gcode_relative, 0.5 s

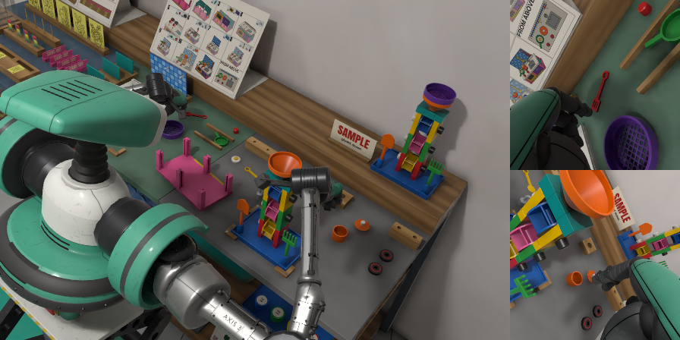R 415 -337 240, 7 -23 -97, 91 41 -3, 94, tips 15 -8 124, 24 101 126, 6 101 125, -10 40 66, -22 39 59. L 597 320 66, 0 35 -94, -100 1 0, 67, tips 15 9 124, 15 -102 125, 6 -44 74, -10 -40 66, -21 -39 59. Base. Camera -325 -649 1079, 61 41 -67, 63 -77 10

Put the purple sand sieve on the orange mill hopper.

T1 G91 G1 X13.8 Y-14.3 Z-42.1 A-0.9 B-0.4 C-3.6 S93.5
T2 G91 G1 X0.0 Y0.0 Z0.0 A0.0 B0.0 C0.0 S67.0
